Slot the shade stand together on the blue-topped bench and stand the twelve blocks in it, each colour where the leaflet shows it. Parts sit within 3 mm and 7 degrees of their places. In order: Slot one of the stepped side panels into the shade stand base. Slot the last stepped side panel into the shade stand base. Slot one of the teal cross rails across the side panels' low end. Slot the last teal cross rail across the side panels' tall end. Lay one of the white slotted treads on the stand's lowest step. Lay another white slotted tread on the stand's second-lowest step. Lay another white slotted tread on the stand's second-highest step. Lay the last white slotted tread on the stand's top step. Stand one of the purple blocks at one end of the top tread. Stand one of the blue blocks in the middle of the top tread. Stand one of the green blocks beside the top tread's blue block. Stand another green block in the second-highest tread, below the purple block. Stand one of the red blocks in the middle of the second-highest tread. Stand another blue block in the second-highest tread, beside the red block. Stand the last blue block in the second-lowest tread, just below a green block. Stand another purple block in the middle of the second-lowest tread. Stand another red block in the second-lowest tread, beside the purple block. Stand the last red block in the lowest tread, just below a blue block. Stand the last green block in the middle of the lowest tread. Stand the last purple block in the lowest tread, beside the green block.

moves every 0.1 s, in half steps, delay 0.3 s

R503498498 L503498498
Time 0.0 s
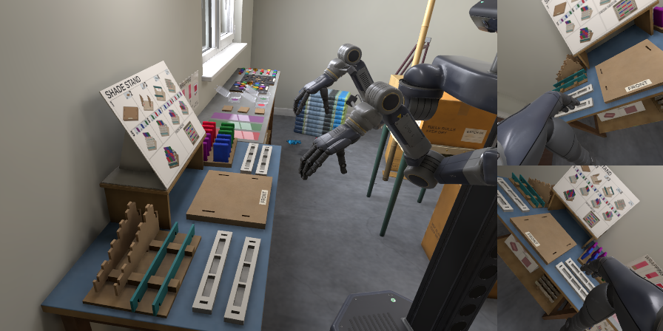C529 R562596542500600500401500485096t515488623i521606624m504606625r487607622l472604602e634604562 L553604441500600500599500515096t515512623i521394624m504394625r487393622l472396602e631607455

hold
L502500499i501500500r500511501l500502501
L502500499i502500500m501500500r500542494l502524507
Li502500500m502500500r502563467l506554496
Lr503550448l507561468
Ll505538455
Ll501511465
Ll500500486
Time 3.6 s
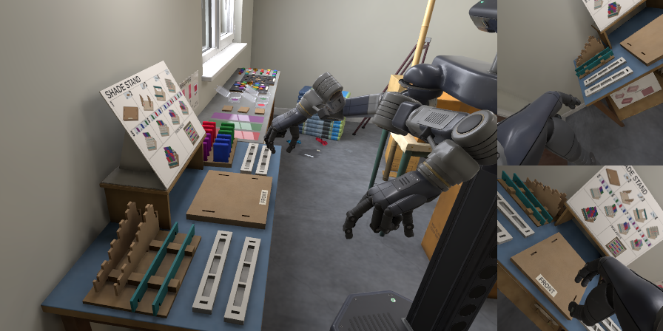C529 R529610486498599511400499496035t515523624i524573625m506574625r490540566l479539559e581593545 L564598372500600500600500499096t515512623i523394624m506394625r490459566l479461560e590559438

L517508469e488492461
L507504489500500500500
hold
hold
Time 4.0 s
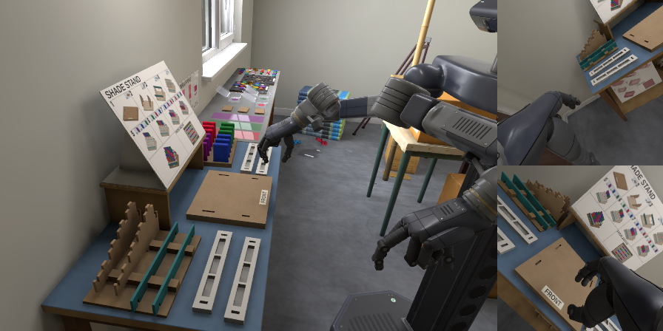C529 R524614477498599513400498498041t515519624i524575625m506575625r490540566l478539559e576593540 L572599352500600500600500495096t515512623i523394624m506394625r490459566l479461560e581548418

L502498499
hold
hold
R504496499
hold
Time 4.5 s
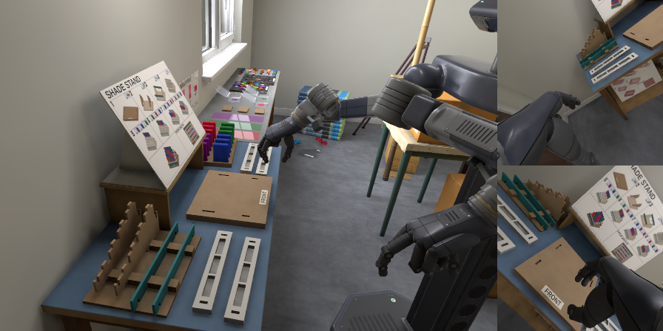C529 R524615477497599512400498497042t515519624i524575625m506575625r490540566l478539559e577593540 L573600349500600500600500494096t515512623i523394624m506394625r490459566l479461560e581548416

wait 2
R502494499 L503496500
R502482499e497482500 L503484500e500486500
R502468499e500466500 L502468499e500470500
R503454500e499456498 L502454499e500458500
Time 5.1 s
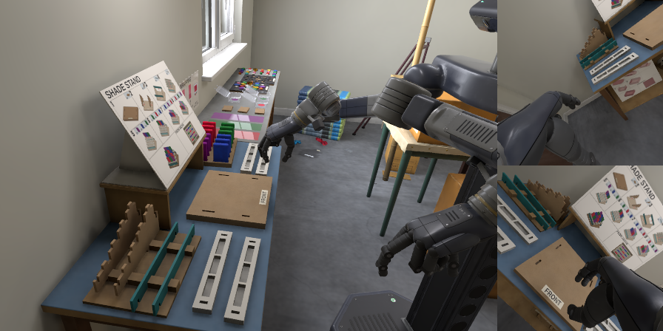C529 R524614477497599512400498497042t515519624i524575625m506575625r490540566l478540559e577593540 L573600349500600500600500494096t515512623i523394624m506394625r490459566l479461560e581548416

R503446500e496454498 L504446499e501456502
R502452499e496458498 L503452500e501460502
R502460499e499462498 L502460499e500464500
R502462499e499464498 L502464499e500464500
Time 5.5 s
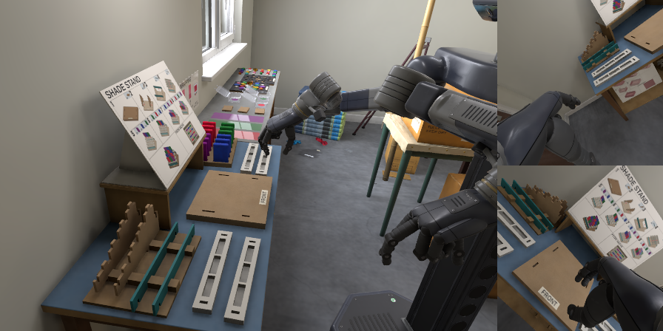C529 R524606477497599512400498497042t515519624i524575625m506575625r490540566l478539559e576587540 L573591349500600500600500494096t515512623i523394624m506394625r490459566l479461560e581542416

R503464500e499464498 L503466500e500466500
R503466500e500466500 L503468500e498468501
R503466500e502466499 L503466500e498466501
R502464499e502464499 L503464498e498462501
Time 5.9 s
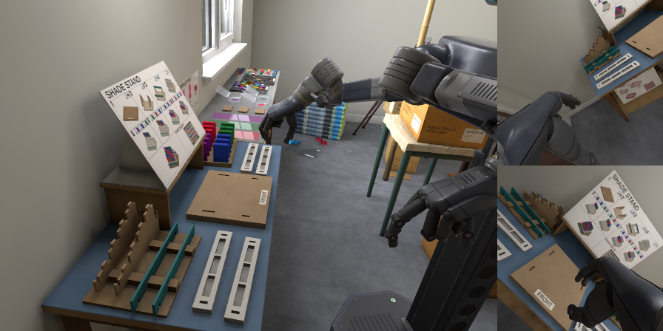C529 R524597477497599512400498497042t515519624i524575625m506575625r490540566l478539559e576578540 L573582349500600500600500494096t515512623i523394624m506394625r490459566l479461560e581533416

R502472499e503466500 L503472498e497466500
R503486500
L503498500
hold
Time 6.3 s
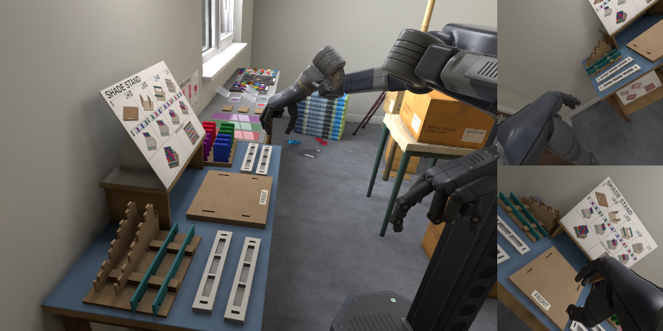C529 R524590477497599512400498497042t515519624i524575625m506575625r490540566l478539559e576570540 L573575349500600500600500494096t515512623i523394624m506394625r490459566l479461560e581525416

hold
hold
hold
Le493518498
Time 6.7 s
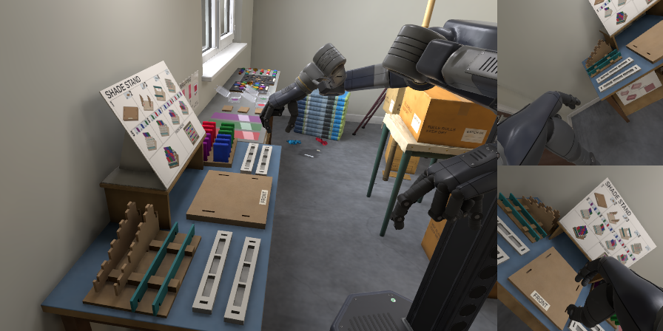C529 R524589477497599512400498497042t515519624i524575625m506575625r490540566l478539559e577568540 L573574350500600500600500494096t515512623i523394624m506394625r490459566l479461560e581523416

Le486538495
Le485546494
hold
hold
hold
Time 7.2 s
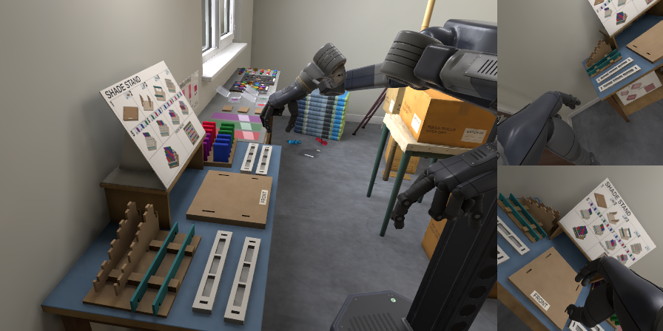C529 R524589477497599512400498497042t515519624i524575625m506575625r490540566l478539559e577568540 L573574349500600500600500494096t515512623i523394624m506394625r490459566l479461560e579527416

hold
B504502499
B512506497
B521511495
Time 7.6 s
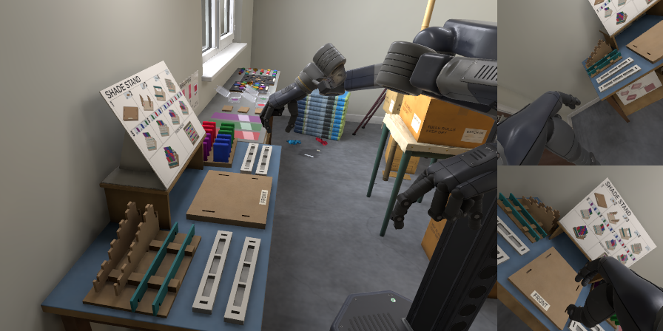C529 R524589477497599512400498497042t515519624i524575625m506575625r490540566l478539559e577568540 L573574350500600500600500494096t515512623i523394624m506394625r490459566l479461560e578530415

B529516492
B537520490
B543523489
B548526488
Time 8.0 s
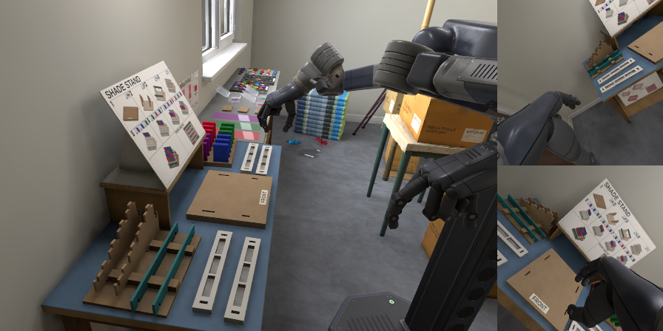C529 R521588476497599512400497498042t515519624i524575625m506575625r490540566l478539559e573568538 L568574348500600500600500494096t515512623i523394624m506394625r490459566l479461560e574530413

B551527487
B553528487
B553528487
B551527487
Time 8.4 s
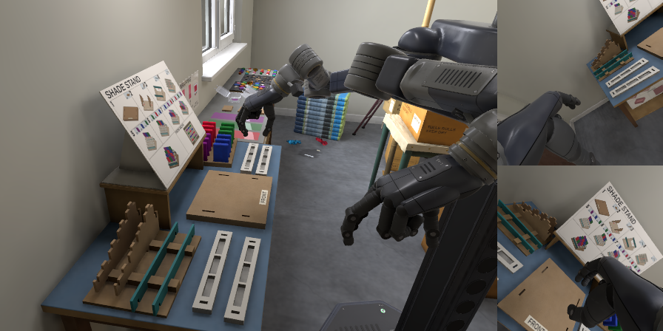C529 R504589467498599513400498501042t515519624i524575625m506575625r490540566l478540559e559568528 L548574338500600500600500490096t515512623i523394624m506394625r490459566l479461560e556530403

B548525487
B543522489
B537519491
B529516492
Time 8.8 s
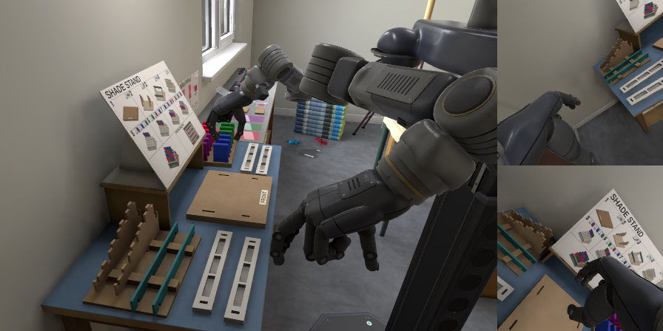C529 R486589459498599513400498505042t515519624i524575625m506575625r490540566l478539559e542568517 L525574328500600500599500487096t515512623i523394624m506394625r490459566l479461560e533530392

B521512494
B513507497
hold
R504498502
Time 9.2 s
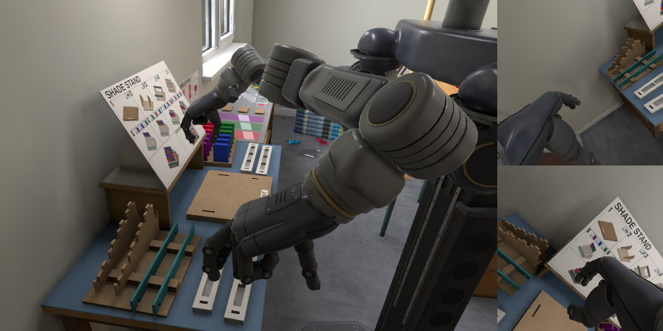C529 R470589452499599513400498508042t515519624i524575625m506575625r490540566l478539559e529568509 L504575320500600500599500484096t515512623i523394624m506394625r490459566l479461560e516530384

hold
hold
hold
hold
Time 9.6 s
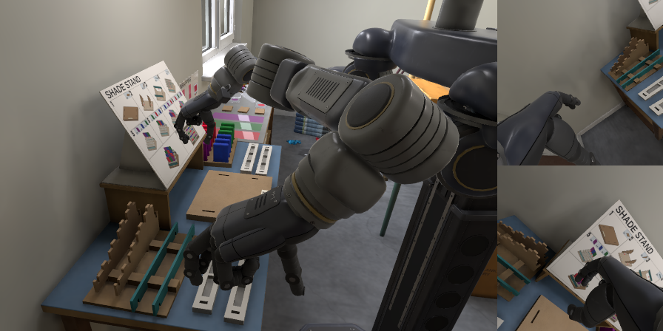C529 R466589451499599513400498509042t515519624i524575625m506575625r490540566l478539559e526568508 L499574318500600500598500483096t515512623i523394624m506394625r490459566l479461560e513530383

L500500497
hold
hold
hold
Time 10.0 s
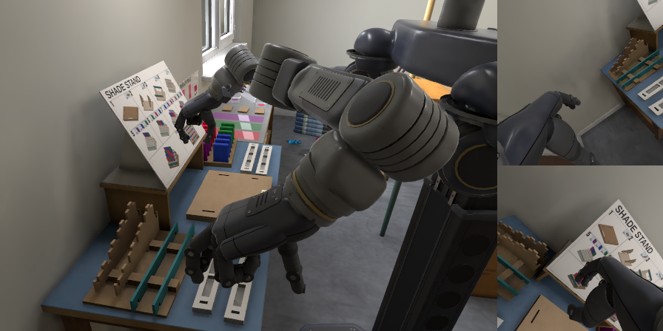C529 R466589451499599513400498509042t515519624i524575625m506575625r490540566l478539559e526568508 L500574319500600500598500483096t515512623i523394624m506394625r490459566l479461560e513530383

R495500491
R488506479
R476528460503502500500
R465550446506504501500
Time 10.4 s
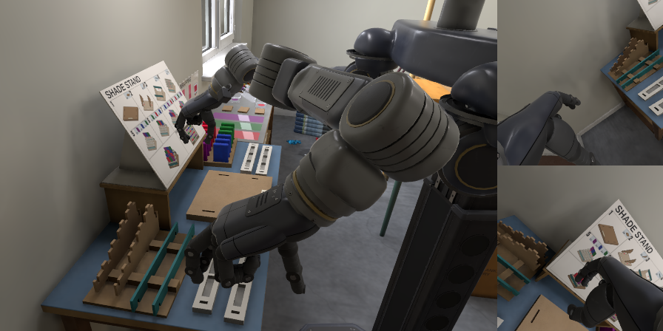C529 R466589451499599513400498509042t515519624i524575625m506575625r490540566l478540559e526568508 L500574319500600500598500483096t515512623i523394624m506394625r490459566l479461560e513530383

R458560434507506502500
R455558429505506503500e456506430
R453558427504504502500e459504428
R450558430504504502500e464506424
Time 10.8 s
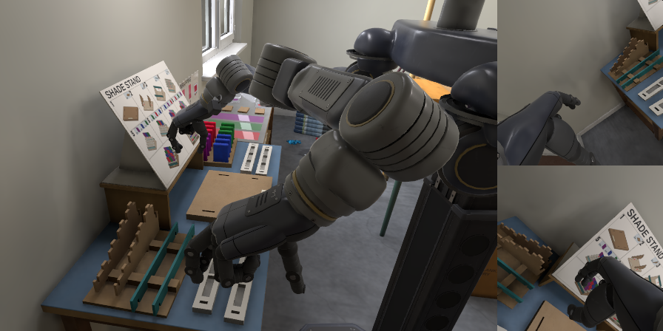C529 R461595444500599515401498510042t515519624i524575625m506575625r490540566l478540559e520569501 L500574319500600500598500483096t515512623i523394624m506394625r490459566l479461560e513530383

R450558430504504502500
R447556429
R449556431502502503500
R452554436
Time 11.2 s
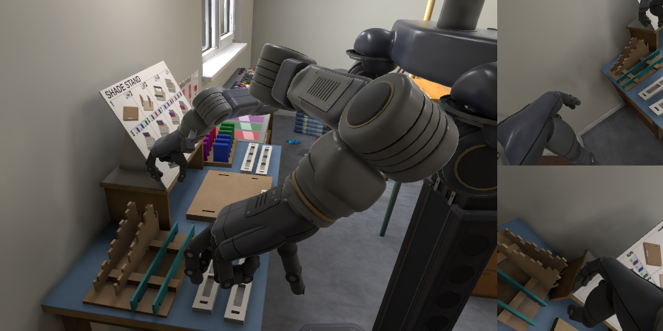C529 R450609428500598519401497514042t515519624i524575625m506575625r490540566l478540559e511570485 L500574318500600500598500483096t515512623i523394624m506394625r490459566l479461560e513530383

R465546451
R479534473500502503500
R491518489
R499504498498500501500
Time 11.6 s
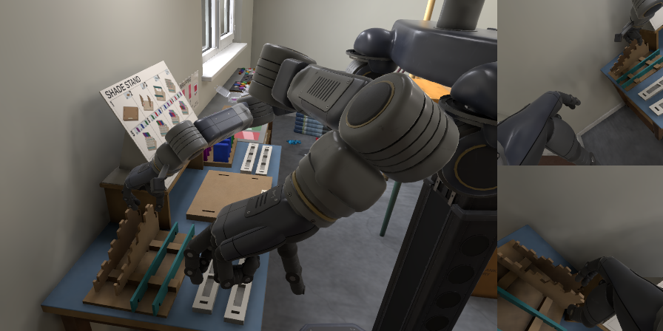C529 R439620415500598521401496516042t515519624i524575625m506575625r490540566l478540559e506572466 L500574318500600500598500483096t515512623i523394624m506394625r490459566l479461560e513530383

hold
hold
R503504500t500504500i500496500m500497500
R503508500t500505500i500495500m500496500
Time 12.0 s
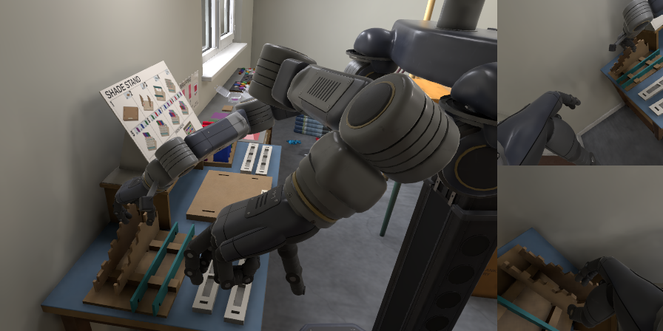C529 R435626410499598522402496517042t515519624i524575625m506575625r490540566l478540559e506573460 L500574318500600500598500483096t515512623i523394624m506394625r490459566l479461560e513530383

R503512500i500495500m500496500
R503518500t500504500i500495500m500496500e499500496
R503522500t500503500i500495500m500496500
R502522499501498502500t500503500i500495500m500496500
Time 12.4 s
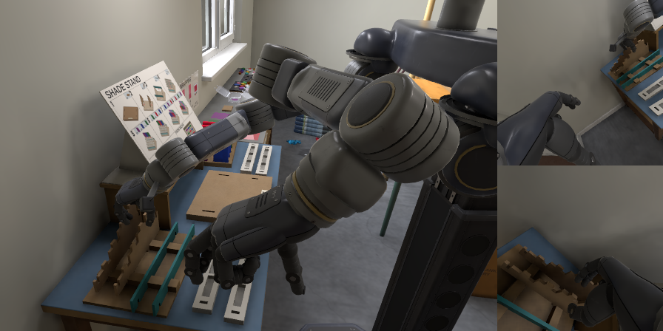C529 R435627410499598521401496517038t515520624i524573625m506574625r490540566l478540559e506574460 L500574318500600500598500483096t515512623i523394624m506394625r490459566l479461560e513530383

R503526500t500503500i500495500m500496500
R503526500t500504500i500495500m500496500
R501516502i500495500m500496500
Rt500504500i500495500m500496500
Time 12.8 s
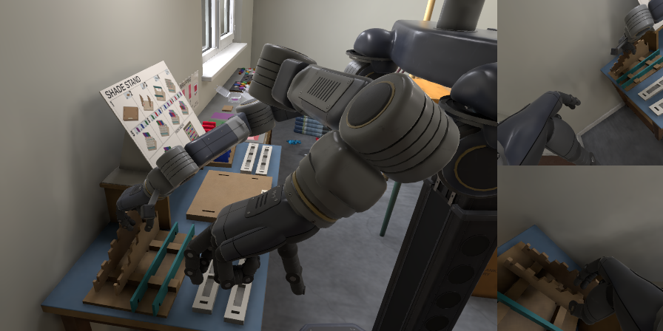C529 R435632410499598522401495516026t515526624i524566625m506568625r490540566l478540559e506575460 L500574318500600500598500483096t515512623i523394624m506394625r490459566l479461560e513530383

Rt500504500i500494500m500496500
Rt499504500i500494500m500496500
Rt499504500i500494499m500496500
Rt500504500i500495499m500496500
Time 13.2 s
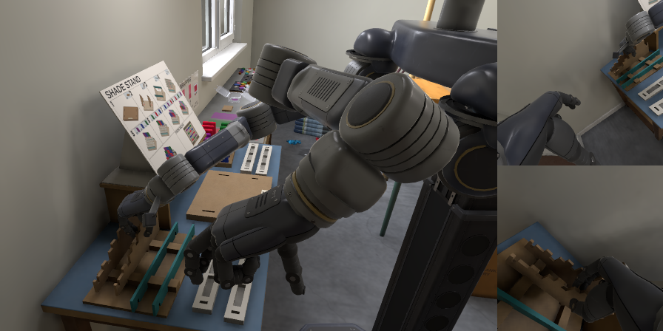C529 R435636410499598522401495516017t516529624i524559626m506563625r490540566l478540559e507576459 L500574318500600500598500483096t515512623i523394624m506394625r490459566l479461560e513530383

Rt500504500i500496500m500496500
Rt500499500i499500500m500496500
Rt500499500i499500500m500496501
Rm500496500
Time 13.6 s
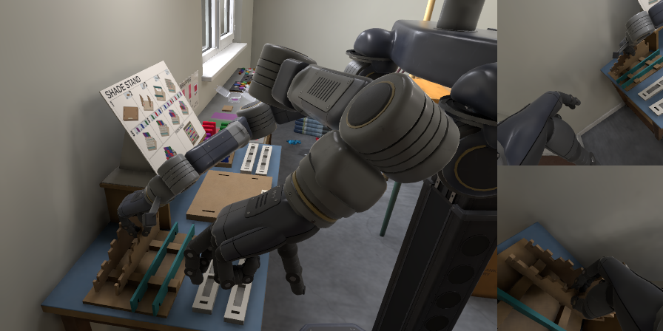C529 R435636410498598522401495516007t515534624i524553625m506558625r490540566l478540559e507576459 L500574318500600500598500483096t515512623i523394624m506394625r490459566l479461560e513530383

Rt501509497i499495498m500498498
Rt503526491i497487495m499491494r500500498l501500498
Rt504532486i496484493m499488492r500500497l503496500
hold
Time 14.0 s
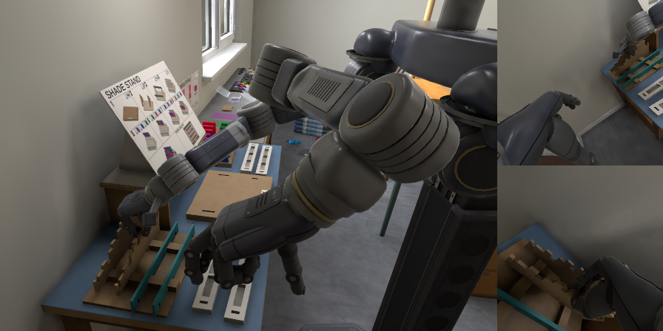C529 R435636410498598522401495516005t515533625i523553626m506553626r490540566l478540559e507576459 L500574318500600500598500483096t515512623i523394624m506394625r490459566l479461560e513530383

Rt504528487i499483492m500487493
Ri503482492l501498501
hold
Ri501483492
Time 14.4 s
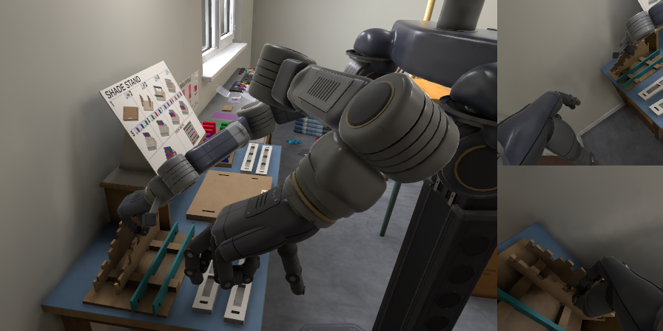C529 R435636410498598522401495516000t514537624i518553625m505553624r490540564l480537559e507576459 L500574318500600500598500483096t515512623i523394624m506394625r490459566l479461560e513530383

hold
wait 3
R503480500
R504462499
R511452494
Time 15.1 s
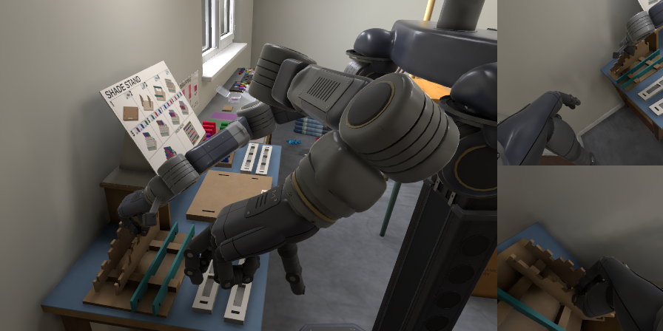C529 R435636410498598522401495516000t515537624i520552625m502552624r490540563l481534560e507576459 L500574318500600500598500483096t515512623i523394624m506394625r490459566l479461560e513530383

R523446487500496500500
R552442479500488500500e496484524
R579446481499482498500e500488538
R590464511499474498500
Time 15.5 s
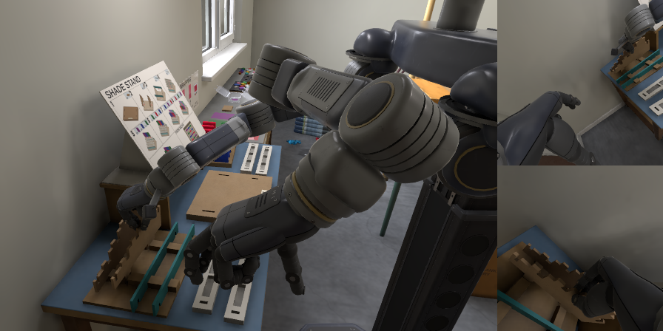C529 R435630409498598522401495515000t515537624i520553626m502551624r490540563l481534560e506574460 L500574318500600500598500483096t515512623i523394624m506394625r490459566l479461560e513530383

R590484547500468500500
R581502574502466499500
R569510588502464499500e562516624
R559514598500464497500e578506629
